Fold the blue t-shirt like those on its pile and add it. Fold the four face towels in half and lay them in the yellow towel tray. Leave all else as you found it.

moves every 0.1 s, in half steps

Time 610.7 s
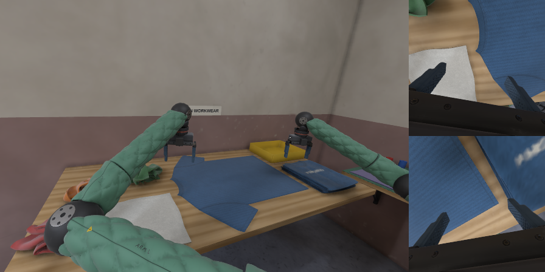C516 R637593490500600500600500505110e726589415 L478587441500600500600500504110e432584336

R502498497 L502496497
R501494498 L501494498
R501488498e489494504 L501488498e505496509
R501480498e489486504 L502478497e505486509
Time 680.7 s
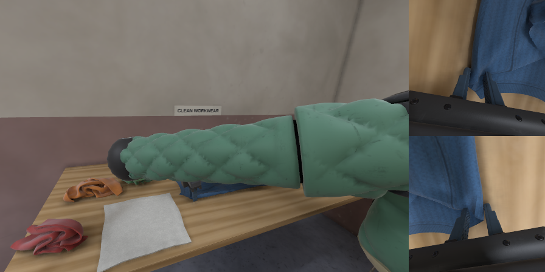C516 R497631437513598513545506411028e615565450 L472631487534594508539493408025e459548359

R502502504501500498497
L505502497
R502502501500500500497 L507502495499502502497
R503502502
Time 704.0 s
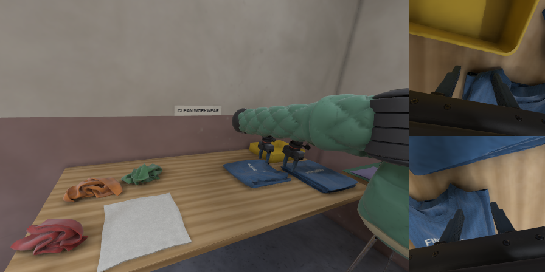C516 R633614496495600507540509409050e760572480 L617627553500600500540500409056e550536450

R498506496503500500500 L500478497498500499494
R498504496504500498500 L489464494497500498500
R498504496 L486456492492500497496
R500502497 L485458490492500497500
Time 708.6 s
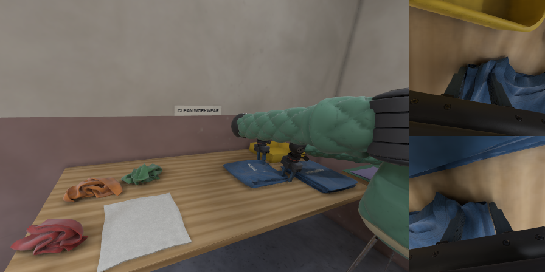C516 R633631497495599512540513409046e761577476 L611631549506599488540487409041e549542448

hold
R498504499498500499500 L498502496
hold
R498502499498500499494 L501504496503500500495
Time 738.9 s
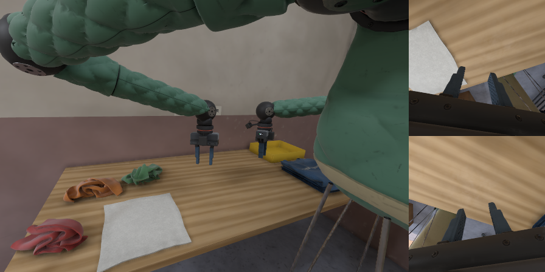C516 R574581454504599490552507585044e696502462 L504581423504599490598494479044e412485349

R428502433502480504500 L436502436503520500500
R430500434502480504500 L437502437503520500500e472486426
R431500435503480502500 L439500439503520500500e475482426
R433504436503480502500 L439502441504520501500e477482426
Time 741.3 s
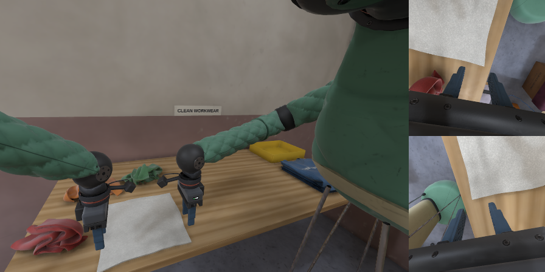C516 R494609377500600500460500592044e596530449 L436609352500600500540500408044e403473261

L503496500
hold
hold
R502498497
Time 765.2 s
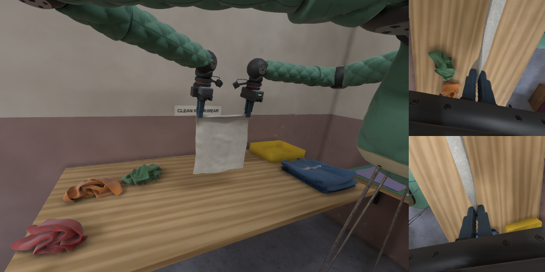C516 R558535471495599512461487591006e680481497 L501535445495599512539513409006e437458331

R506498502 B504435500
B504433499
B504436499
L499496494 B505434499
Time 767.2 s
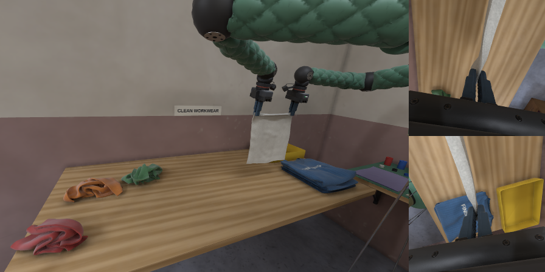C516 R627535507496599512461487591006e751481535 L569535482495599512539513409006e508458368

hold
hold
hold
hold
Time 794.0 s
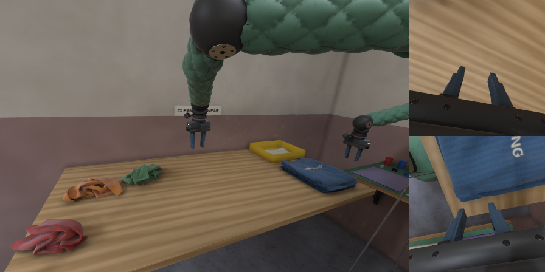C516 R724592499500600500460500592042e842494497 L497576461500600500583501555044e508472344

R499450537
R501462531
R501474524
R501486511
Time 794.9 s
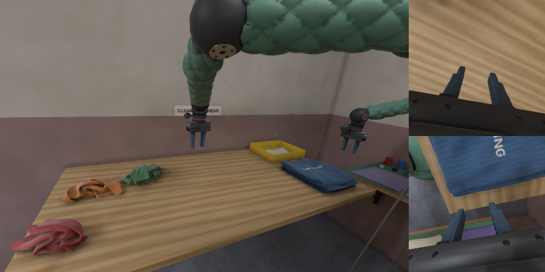C516 R723585506501600500460500592045e843490498 L497576461500600500583501555044e508472344

B500502500
B500507500
L501496498 B500515500
B500522500
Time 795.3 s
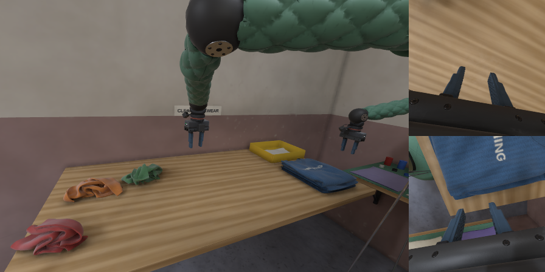C516 R720585504500600500460500592045e840490497 L494575460499600500583501555044e505472343

R494496495500500500500 B500529500
B499537500
B499543500
B500547500
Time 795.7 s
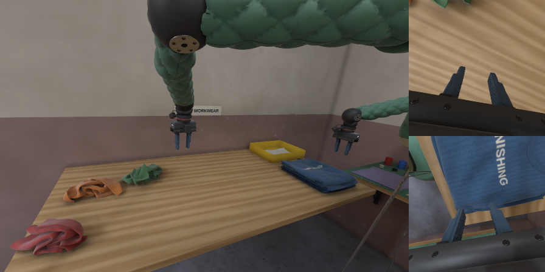C516 R703585497500600500460500592045e825490490 L477576452499600500583501555044e490472336

B500549500
B499551500
B499553501
B500552501
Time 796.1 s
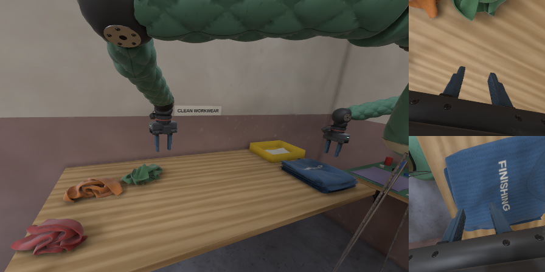C516 R682585488500600500460500592045e805490481 L456576443500600500583501555044e470472327

R504498498 B500552500
B499549500
B499543501
B500539500
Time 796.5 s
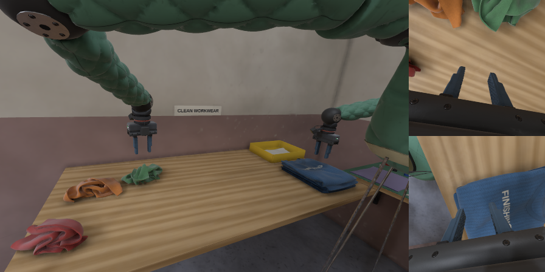C516 R663584479500600500460500592045e786490472 L437576434500600500583500555044e450472318

B500533500
B500527500
B500519500
B500511500
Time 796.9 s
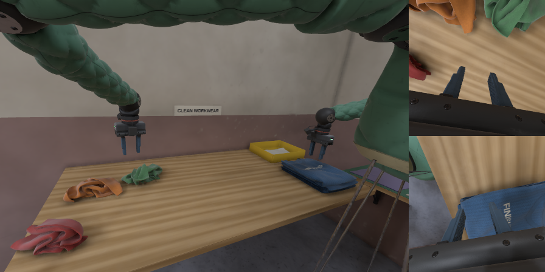C516 R654585475500600500460500592045e775490467 L428576430500600500583500555044e439472314

hold
hold
L496510502500494500500
L485530503500488500500
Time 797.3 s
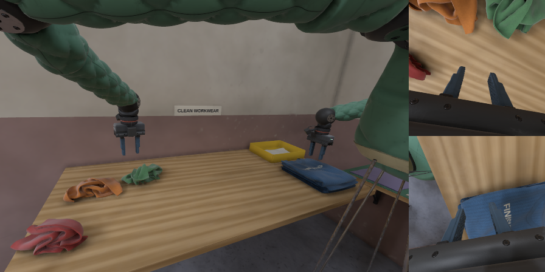C516 R654585475500600500460500592045e774490467 L427578431500600500582501558044e438472314

L475550506500482500500
L468564511500478500500
L467566512500476500500
L468564511502474501497
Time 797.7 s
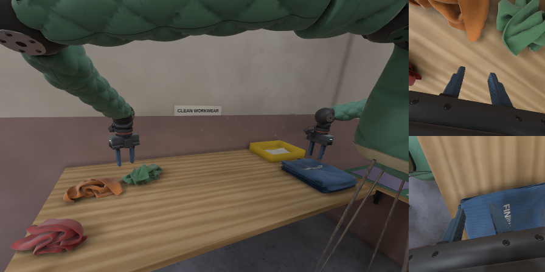C516 R653585475500600500460500592045e774490467 L420592433500600499570500571044e439478321

L471564510502474501500e505532558
L473564512502474501500
L470564512502474501500
L471562510502476501500
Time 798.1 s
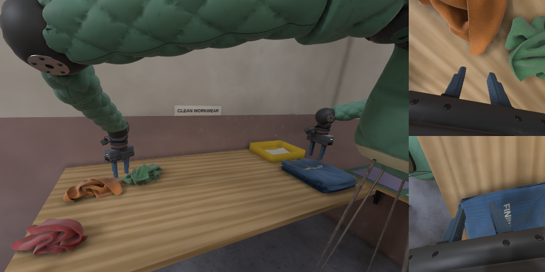C516 R654585475500600500460500592045e774490467 L413607436500600500555500583041e440484330

L475550508502480501500
L482534506500486500500
L493516502
L498502499500498503500
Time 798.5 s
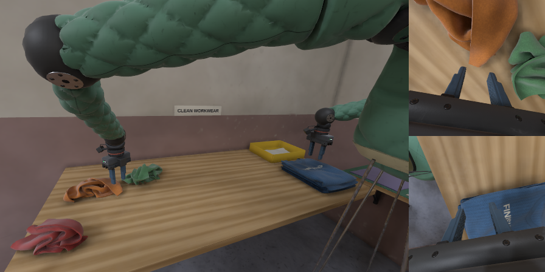C516 R654585475500600500460500592045e774490467 L409615437500600500548500588041e442490335

L502494497
hold
L503498500
L503506500
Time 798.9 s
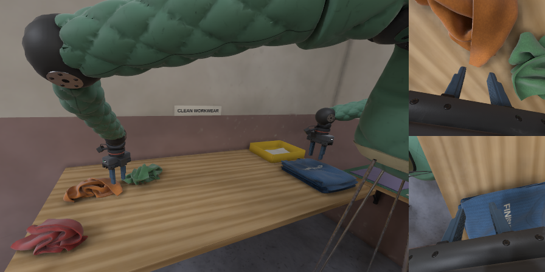C516 R654585475500600500460500592045e774490467 L409615437500600500548500588041e442490335

L503516500e506514528
L501526498500498500500e508518532
L500532500500496500500
L501536498
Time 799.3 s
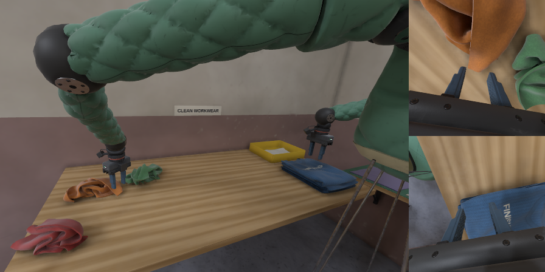C516 R654585475500600500460500592045e774490467 L409622437500600500546500589041e443492338

L501536498500498500500
L503528500
L504520498502498501500
L501506498
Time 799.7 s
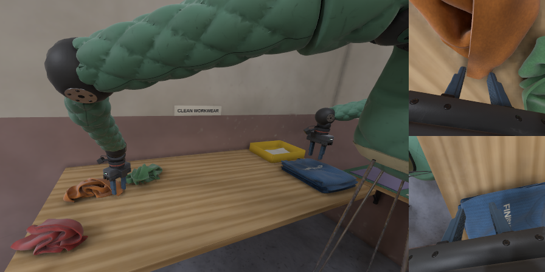C516 R654585475500600500460500592045e774490467 L409629437500600500545500589041e444497341

L501498498
L503496500500500500500
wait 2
L501498498
L501500498
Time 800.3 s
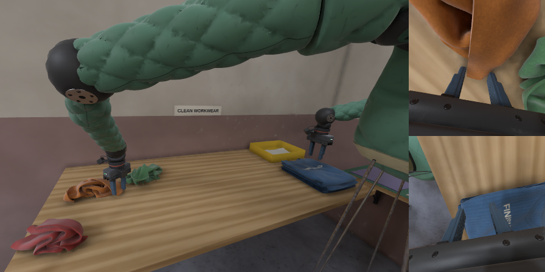C516 R654585475500600500460500592045e774490467 L409629438500600500545500589041e445497341

hold
L504500498
L504500498
L503500500
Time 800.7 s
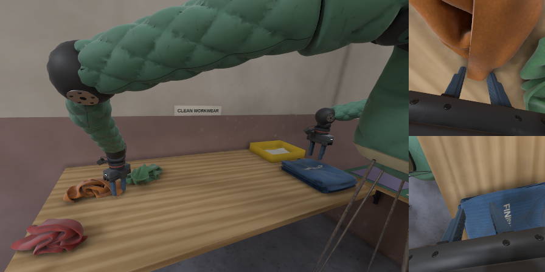C516 R654585475500600500460500592045e774490467 L409630437500600500545500589041e445498342

L503500500
L503502500
hold
L502498497500500500493
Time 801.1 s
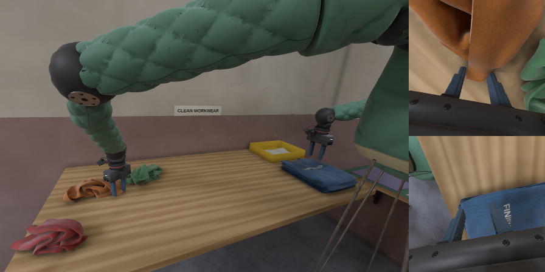C516 R654585475500600500460500592045e774490467 L409630438500600500545500589040e445498342

L502498497
L501500498
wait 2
L501500498
hold
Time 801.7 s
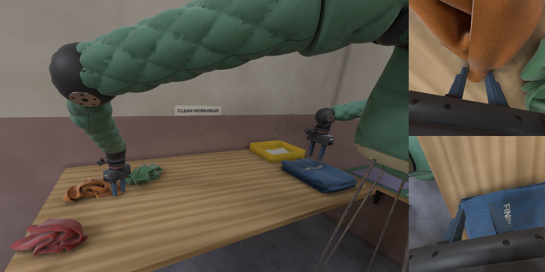C516 R654585475500600500460500592045e774490467 L409631438500600500545500589033e445499342

hold
hold
hold
hold
hold
hold
L501500498
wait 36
L501500498500500500493
hold
hold
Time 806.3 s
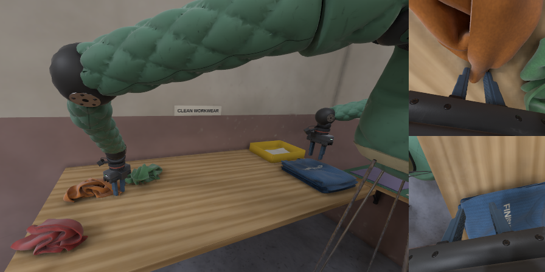C516 R654585475500600500460500592045e774490467 L409631438500600501545499589026e445499342

hold
L502500497499500502493
hold
L501500496500500500493
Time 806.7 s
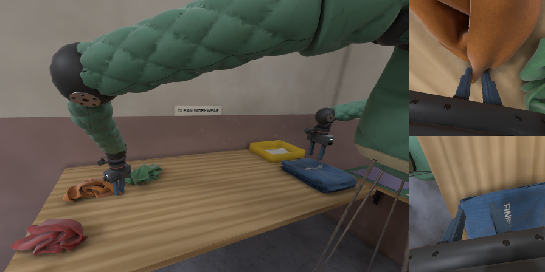C516 R654585475500600500460500592045e774490467 L409631438500600501545500589014e445499342

hold
L501500496498500499495
hold
L501502496499500502497
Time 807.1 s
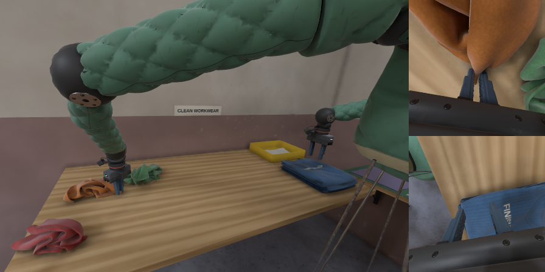C516 R654585475500600500460500592045e774490467 L409631438501600500545499589010e445499342

hold
L501500496500500500497
hold
hold
hold
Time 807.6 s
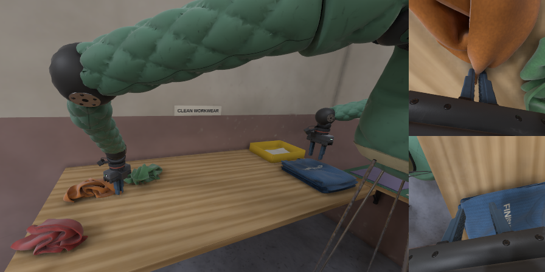C516 R654585475500600500460500592045e774490467 L409631438500600501545499589009e445499342

L501500496499500502497
hold
L500502497498500499497
hold
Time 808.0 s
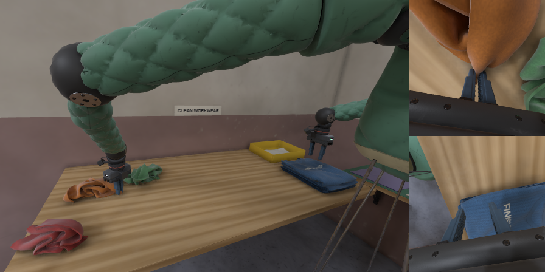C516 R654585475500600500460500592045e774490467 L409631438501600500545499589007e445499342

hold
R499496502 L498482496499500502500
R498492503499500502500 L498458493499502502500
R495486506499500504500 L498432493499506502500
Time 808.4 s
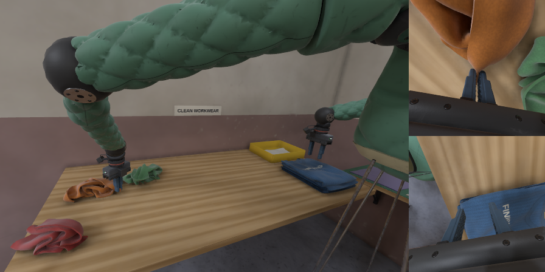C516 R653584476499600499460500592045e774490467 L409625437500600500546500589006e444497340

R494484508498500506500 L498412493500510500500
R495484509498500506500 L501404493502512501497e487458482
R494486511498500506500 L503404492500512500500e489456481
R493486512498500506500 L505404494500514500500e491464483
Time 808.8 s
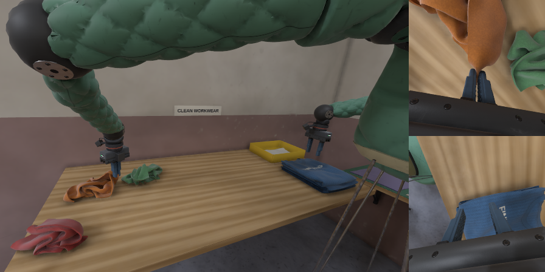C516 R651581478495600498460500592045e775489467 L409605436499600500554500584005e441486332

R492486514497500508503 L505406494500516500500e492468484
R490486513497500508500 L507406495498518499500
R489484514498500509500 L508402493498520499500
R489484514497500510500 L513400490499522502500
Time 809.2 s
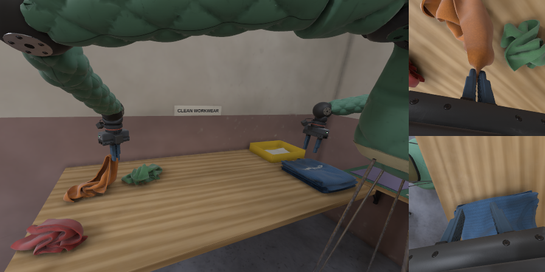C516 R648578482489599495460500592048e775487467 L409584435499600500565501576005e439478323

R490484513495500509500 L517396488499524502500
R488484511495500509500 L522396489498526499500
R486484514497500510500 L523396490498528499500e498470483
R486484517497500510500 L526396490500530500500e498466483
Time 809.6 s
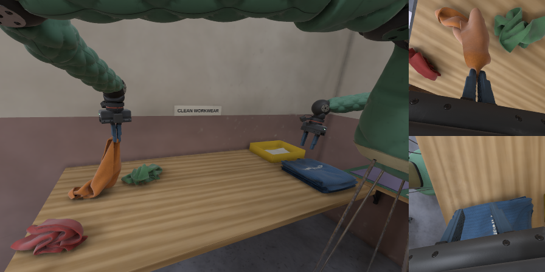C516 R645574485482598492460500592048e775487467 L414562432499600500579501561005e438470314

R485484516495500509500 L530402491500530500500
R485484516494500511500 L533404491498532499500
R485484516496500512503 L533412491498532499500
R486484514496500512500 L533420493500532500500
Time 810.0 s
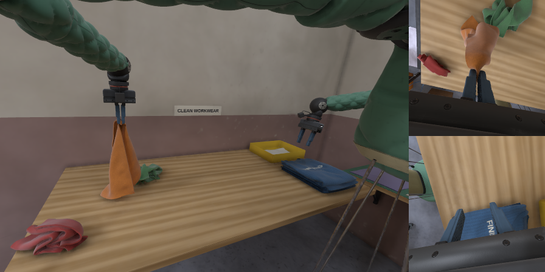C516 R641571489474596489460500592050e775486467 L420542431499600500591501541005e439465307

R484486513496500512500 L534428496500532500500
R483486515497500510500 L535436497498532499500
R483486515497500510500 L537444501498532499500
R483486515496500512500 L542454505500532500500
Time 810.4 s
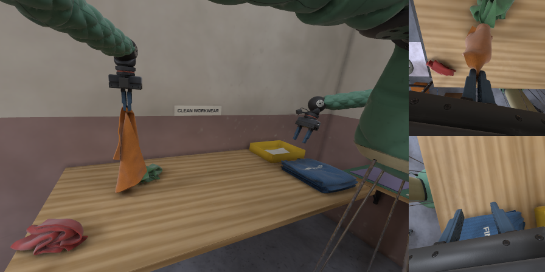C516 R637568492467593486460500592051e774486468 L428530431499600500599501517005e439463304

R483486515494500511500 L549456509502532501500
R483486515495500509500 L558456513502532501500e496490525
R482484513497500510503 L566458517500532500500e494488531
R483486512496500512500 L573460520502532501500e495492535
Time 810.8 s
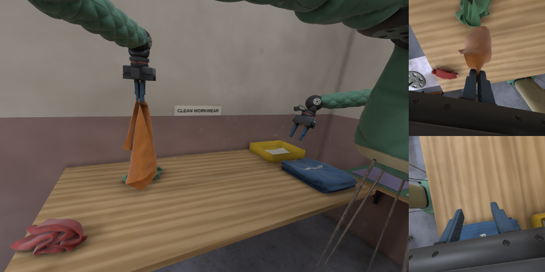C516 R632566495460590482460500592054e773487469 L441521434498600501600502493005e439460306

R482488513496502512500 L579464522502534501500e496496537
R480486512497500510500 L581466524502534501500e496494543
R480486512495500509500 L584470526502534501500e496496550
R480488512494500511500 L584476529502534501500e496496553
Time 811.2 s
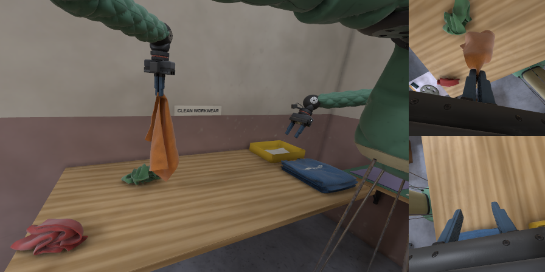C516 R627563499453586479460500592054e771488470 L458515440497600503594503467005e438459312

R478490511497500510500 L582482529502532501500e498494560
R480490509497500510500e480508515 L580486531502532501500
R481490508495500509503 L579492530502532501500
R478490508497500508500 L580494531502532501500
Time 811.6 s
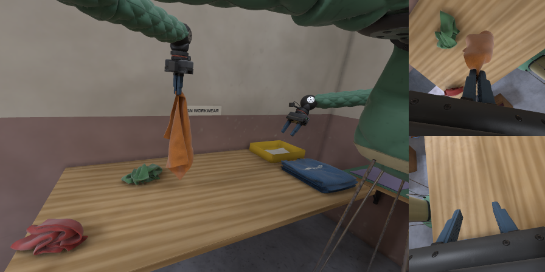C516 R622562501447581476460500592057e769489472 L476513447497600504584505445005e438458322

R479494507498500509500 L580498531502530501500
R479492507498500509500 L581496534502528501500
R478492505497500508500 L581496534500528503500
R476492504497500508500 L581498534500528503500e509494582
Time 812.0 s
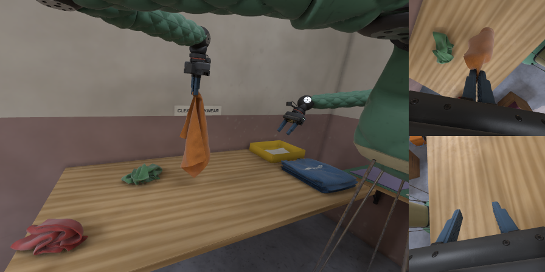C516 R617561503442578474460500592057e766491474 L493513455496600505570507429005e439458336

R478492505497500508503 L583498533502528501500
R476492504497502508500 L587496536502530501500
R476494504498502509500 L587498536500528503500
R476494501498500509500 L591498537500528503500e522496594
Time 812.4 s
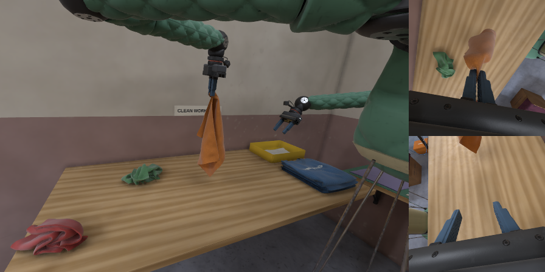C516 R612560505438573473460500592060e763494475 L512513463496600506553508416005e442457353

R476494501498500506500 L588498534502526501500
R480496499498500506500 L572496529502522501500
R486496499 L549496519502516501500
L526496506
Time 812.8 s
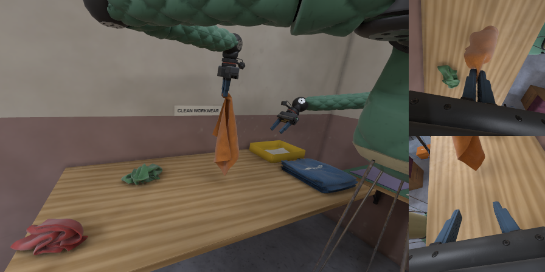C516 R608559505435571472460500592060e761496476 L526513469495600508540509409005e446456367

R495496496500500500500
R498496496
L498498496
hold
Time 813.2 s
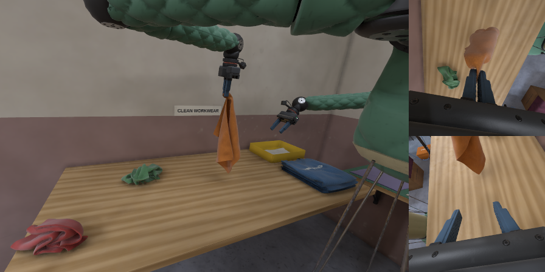C516 R608559505435571472460500592060e760497476 L526513469496600508540509409005e446456368

hold
R498498496 L497498498
R497498495 L494500498
hold
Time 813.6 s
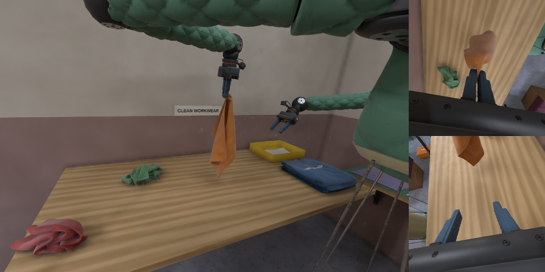C516 R608559505435571472460500592060e760497476 L526514469496600508540509409005e446456368

L498498496500502500500
R498496496
hold
hold
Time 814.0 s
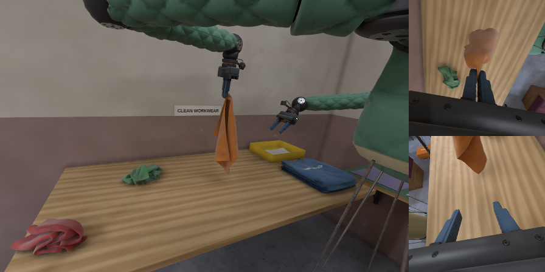C516 R607559505435571472460500592060e760497476 L525514469496600508540509409005e446456368

hold
hold
hold
R498496496500498500500 L501496496500506500500
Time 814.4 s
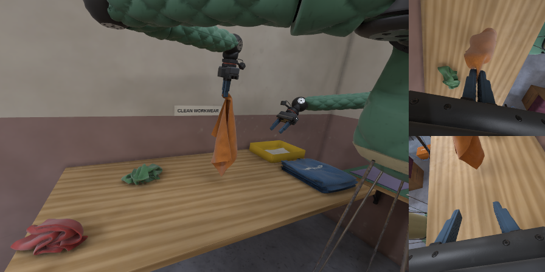C516 R607559505435571472460500592060e760497476 L526514469496600508539509408005e446456368

R495492496500496500500 L504496495500512500500
R494490495500494500500e477502513 L505496494500516500500
R492490494500490500497e476500514 L508494493500522500500
R491488493500490500500 L508494493500524500500
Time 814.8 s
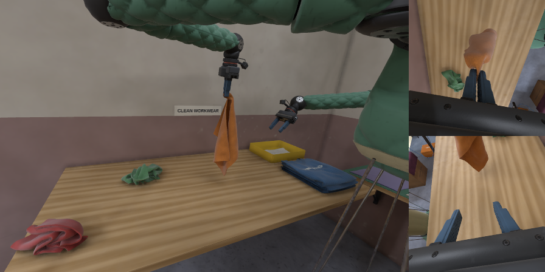C516 R606558504437570468455500589060e758496478 L527513469497600508526509404005e446456368

R491490493500490500500 L508496493500524500500
R492488494501490498500 L507494495500524500500
R491488493501492498500 L507494495500524500500
R489488491500492500500 L508494493500524500500
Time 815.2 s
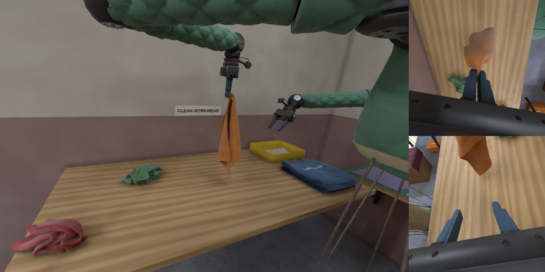C516 R604556503440571464449500586057e755496480 L529513468498600508508508401005e446456368

R488488493500490500500 L508494493500524500500
R488488493500490500497 L507496495498524499500
R488490493500490500500 L507496495498524499500
R489490491500490500500 L508496493500524500500
